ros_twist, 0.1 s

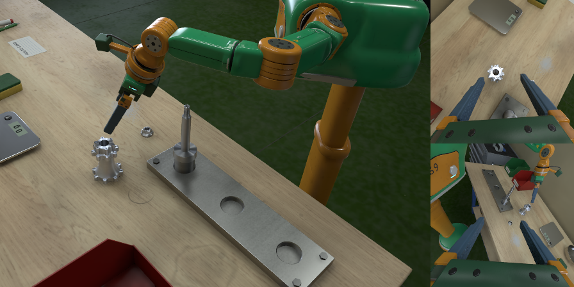R 337 -82 1221, -5 79 -62, 92 28 28, 80. L 493 276 1081, 43 -17 -88, -10 -99 14, 80. Camera 317 969 1628, -4 -75 -66, -100 -1 8

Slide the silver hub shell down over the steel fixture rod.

right_twist: {linear: {x: 0.000, y: 0.000, z: 0.000}, angular: {x: 0.00, y: 0.00, z: 0.00}}
right_gripper: {position: 0.080}
left_twist: {linear: {x: 0.042, y: 0.029, z: -0.072}, angular: {x: 0.28, y: -0.02, z: 0.00}}
left_gripper: {position: 0.080}
